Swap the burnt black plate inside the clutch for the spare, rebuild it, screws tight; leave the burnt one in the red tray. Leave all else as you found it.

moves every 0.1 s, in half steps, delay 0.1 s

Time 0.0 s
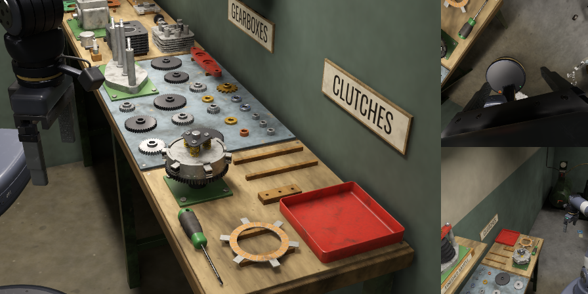C530 R440613432501600500490500400110e381528487

hold
B502497503
B506490511
R500500498 B512480523
B518470533
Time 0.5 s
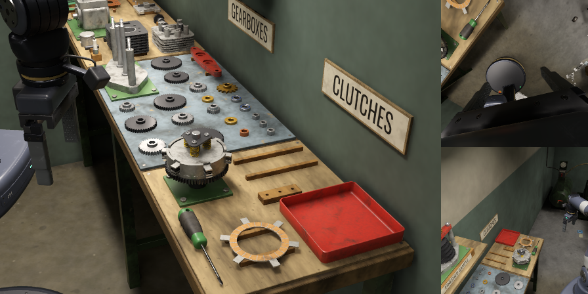C530 R443612432501600499493500400110e382528485

B524461542
B528455550
B532450557
B534447560
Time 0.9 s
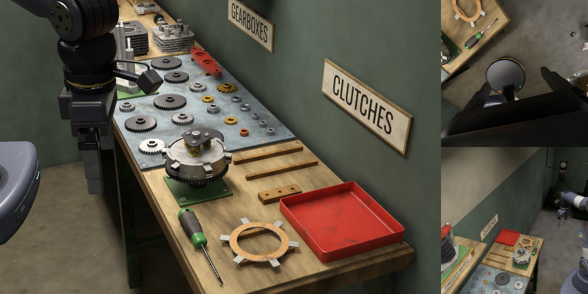C530 R459613427501600500504500400110e393528473

B536445562
B535446561
B533448558
B530453553
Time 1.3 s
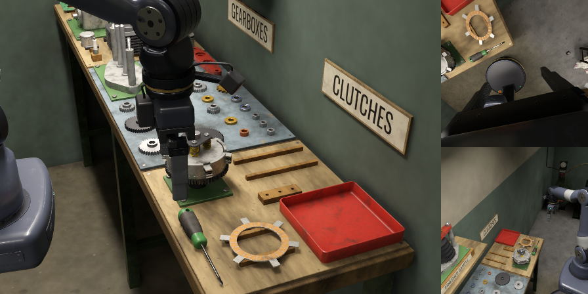C530 R488613424501600500525500403110e411528457

B526459547
B522466539
B516475528
B509484517
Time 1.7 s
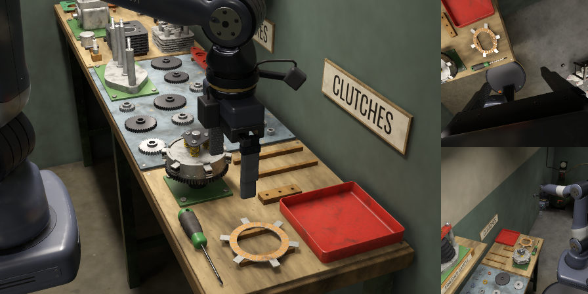C530 R506613425501600500537500407110e428528447

hold
hold
hold
hold
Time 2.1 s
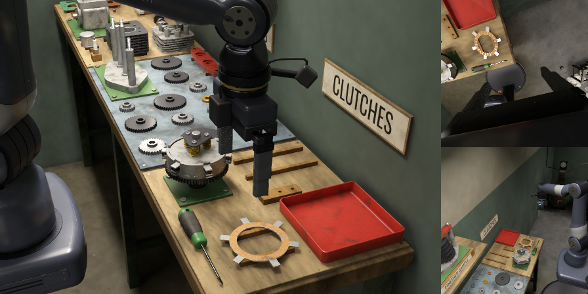C530 R509613426501600500539500408110e431528445

hold
R491510519500482500460
R478522543500462500460
R471530564500444500460
